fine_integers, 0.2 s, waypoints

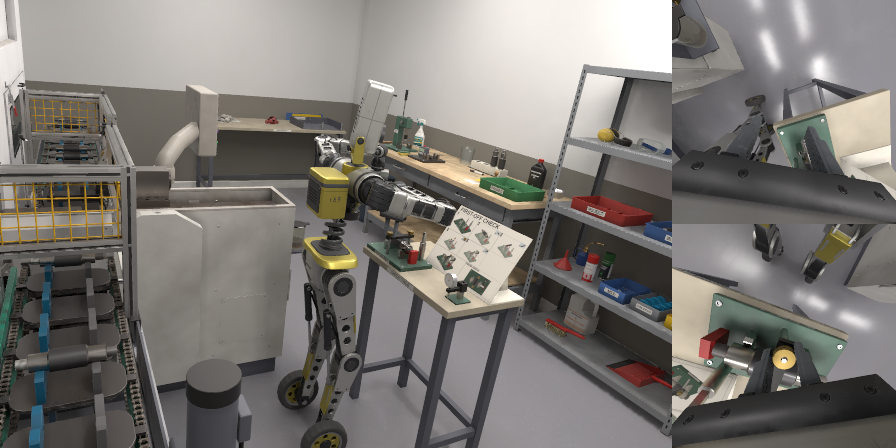R 290 72 120, 0 0 -100, -61 79 0, 29. L 313 319 231, 0 1 -100, 88 -47 0, 60. Base. Camera -808 -1735 862, 39 86 -33, 92 -38 12
29043,7196,11980,10182,-29714,28,2895,31259,31905,23104,-26887,-16128,-63,5989,0,0,0

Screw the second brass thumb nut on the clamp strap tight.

29022,7291,12279,8904,-30133,-7,4382,31267,31913,23127,-26889,-16131,-69,5989,-1,-2,1
